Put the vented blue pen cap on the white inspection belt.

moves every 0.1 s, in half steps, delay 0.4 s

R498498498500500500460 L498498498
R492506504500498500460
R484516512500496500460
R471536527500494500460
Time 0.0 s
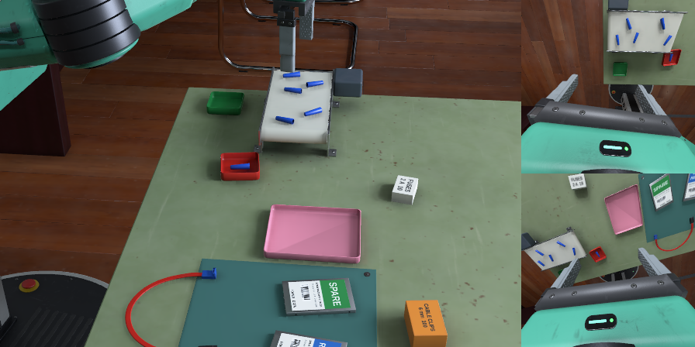C533 R514634536500600499473499404110e449590469 L500631638500600500475500403110e447591713

R459554539500490500460
R453570547500488500500
R451574549502488500500
R451580547502488500500
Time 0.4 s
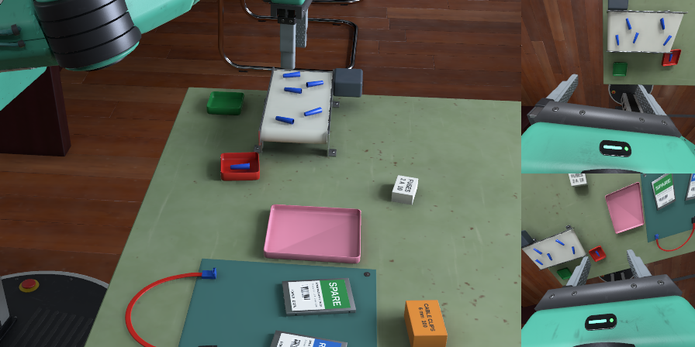C533 R512637537500600499474499403070e450591469 L500631638500600500475500403110e447591713

R453582545502488500500
R457584543500488500500
R461586541500488500500
R465590535500488500500e514542522
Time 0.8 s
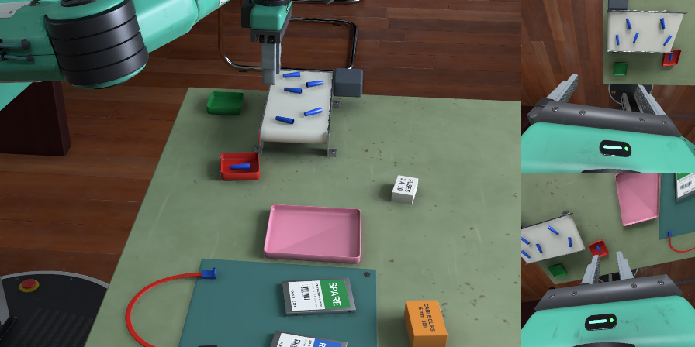C533 R503652548500600500483499402030e452597470 L500631638500600500475500403110e447591713

R469594529502488500500
R474588523502488500500
R482580514502488500500
R490560508500490500500
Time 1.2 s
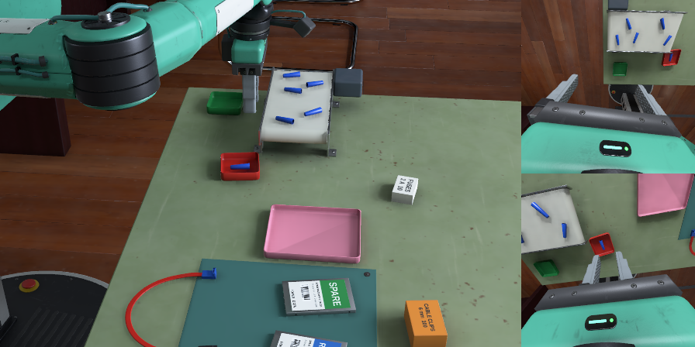C533 R495670557500600499491499400030e455606473 L500631638500600500475500403110e447591713

R494542502500492500500
R498522500
R498510498
R498502498500498498500
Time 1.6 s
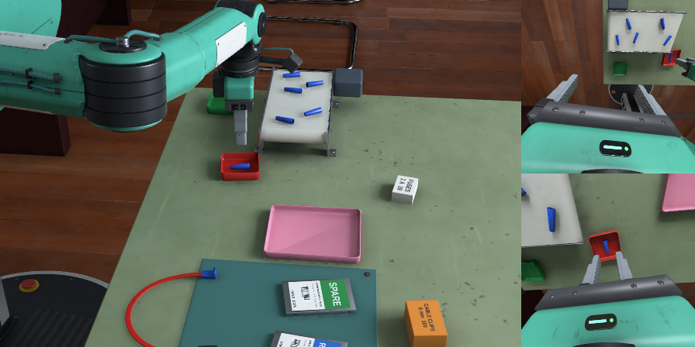C533 R491686561500600500499500400030e457615476 L500631638500600500475500403110e447591713

hold
hold
hold
hold
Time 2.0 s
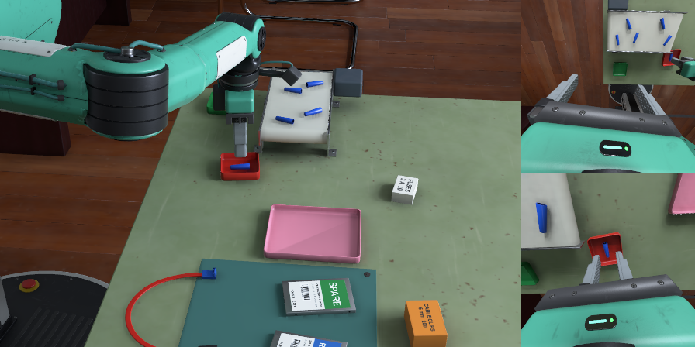C533 R490693561500600500503500400030e457619477 L500631638500600500475500403110e447591713

R496498498
R496496498
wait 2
R498500498
R496510502
R496524504
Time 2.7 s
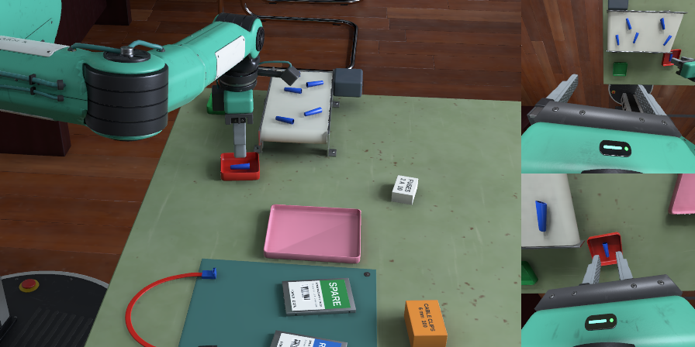C533 R490693561500600500504500400030e457619476 L500631638500600500475500403110e447591713

R496538504
R498542502502500502500
R498534500
R498522498
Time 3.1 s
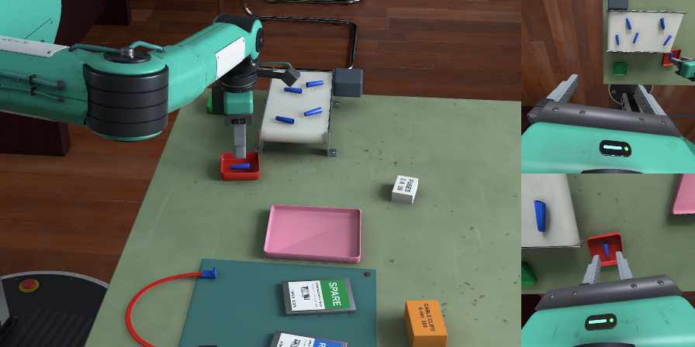C533 R490694561500600500504500400030e457619477 L500631638500600500475500403110e447591713

R498510500
hold
hold
R498498498500500500470
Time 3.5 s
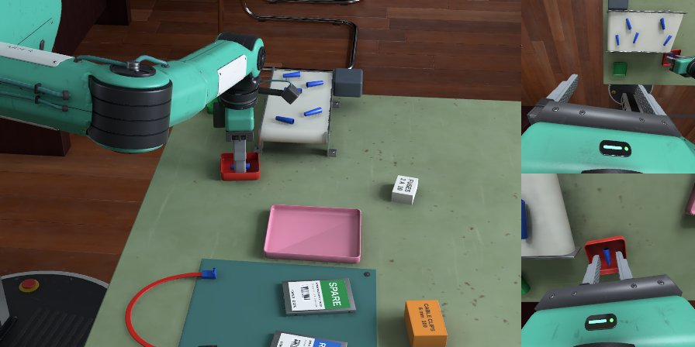C533 R490702562499600500504500400030e457624478 L500631638500600500475500403110e447591713

hold
hold
hold
hold
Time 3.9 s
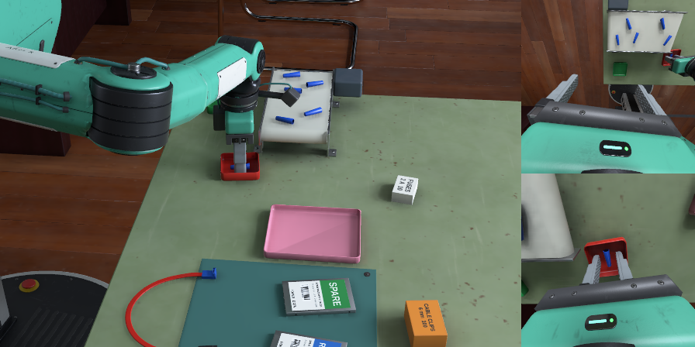C533 R490703562499600500504500400029e457625478 L500631638500600500475500403110e447591713

R498488498
R498472498
R498448500
R500430502
R502422504
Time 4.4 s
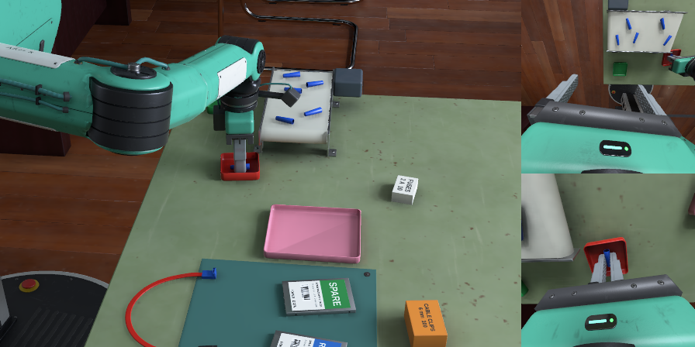C533 R490703562499600500504500400009e457625478 L500631638500600500475500403110e447591713

R504424508
R504442510
R504464508
R502482504
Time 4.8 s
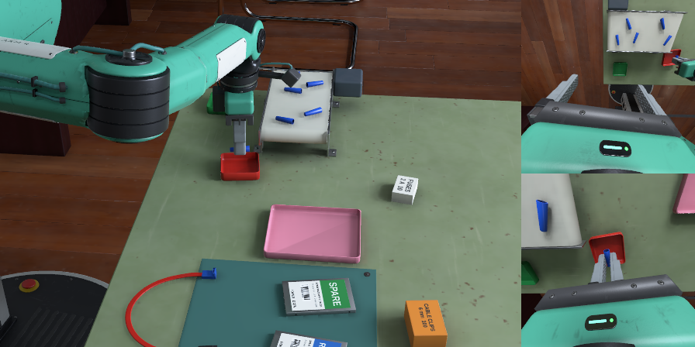C533 R490692562499600500504500400009e457620477 L500631638500600500475500403110e447591713

hold
hold
hold
R506492510
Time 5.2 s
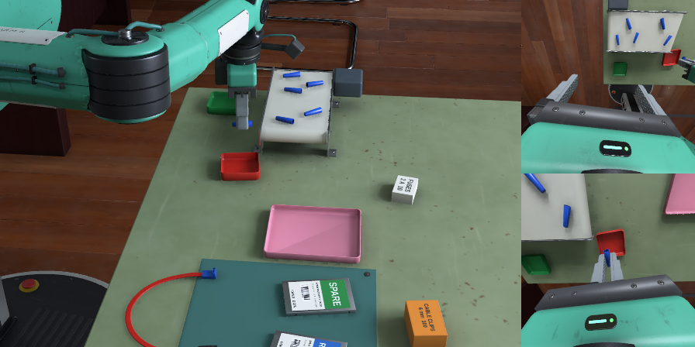C533 R492682564499600500504500400009e458614478 L500631638500600500475500403110e447591713

R517486526
R533480549
R546478569500500498500
R556482581
R558492583
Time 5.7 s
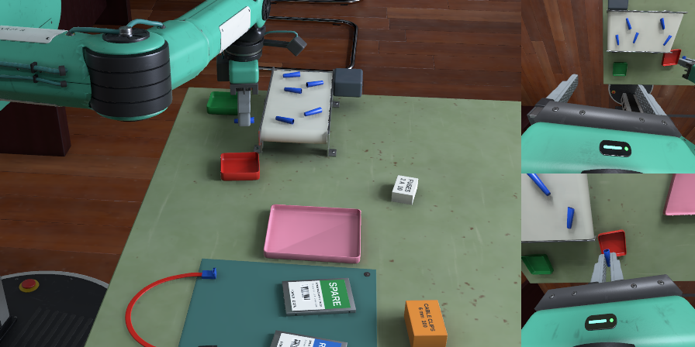C533 R493680566499600500504500400009e458613479 L500631638500600500475500403110e447591713

R556508581
R552524577
R539540557
R525548535
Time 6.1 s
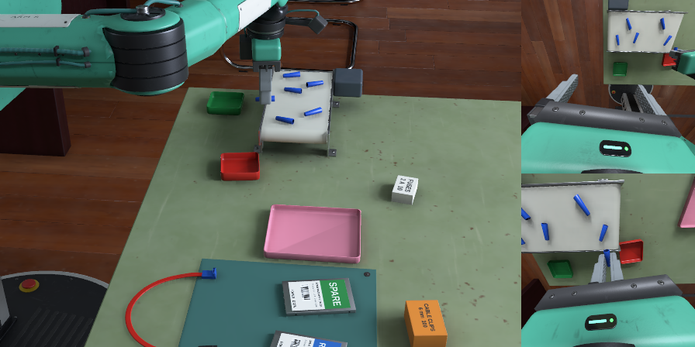C533 R503677580499600500503500400009e462613495 L500631638500600500475500403110e447591713

R510542516
R502528504
R500516498500500498500
R498508498
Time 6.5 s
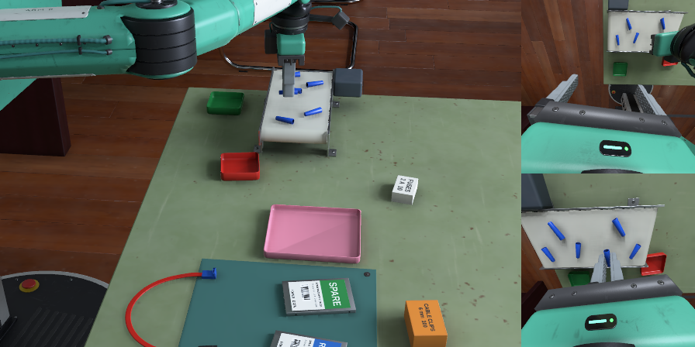C533 R513682594499600500503500400009e463617515 L500631638500600500474500403110e448591713

R498504500
hold
hold
R498498498
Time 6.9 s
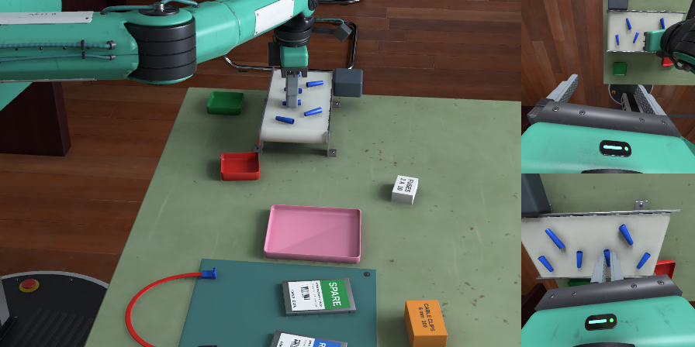C533 R514689596500600500504500400009e463621519 L500631638500600500475500403110e448591713

hold
hold
hold
R498498498500500500515
hold
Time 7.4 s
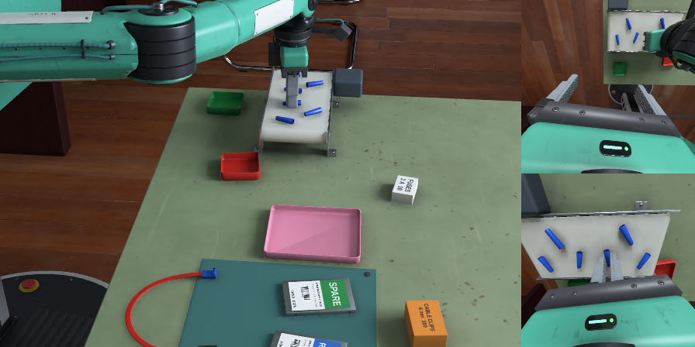C533 R514689596500600500504500400009e463621519 L500631638500600500475500403110e447591713

hold
R496498500
R496492500
R496478498
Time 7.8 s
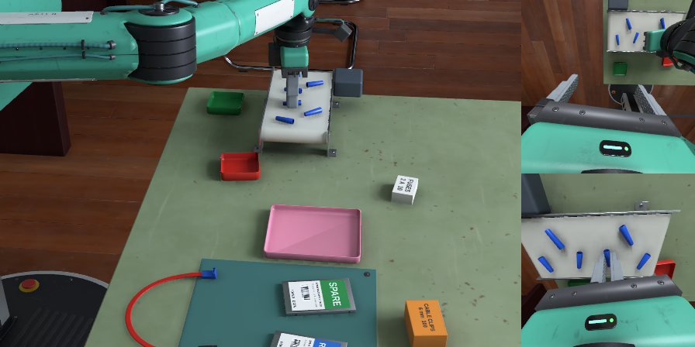C533 R515689596500600500504500400019e463621519 L500631638500600500475500403110e447591713

R496456496
R494428496
R488408494
R480404488
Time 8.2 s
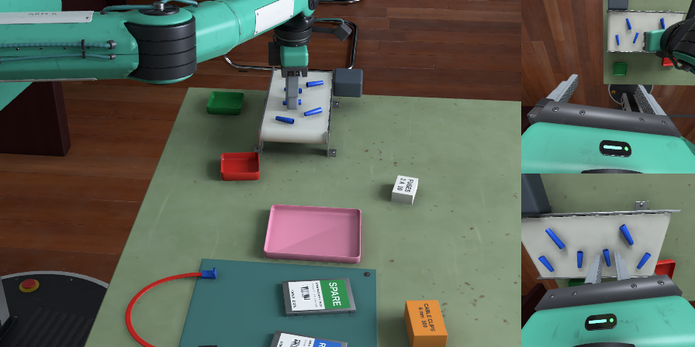C533 R514688596500600500504500400024e463621519 L500631638500600500474500403110e447591713

R474420485
R476446485
R480470488
hold
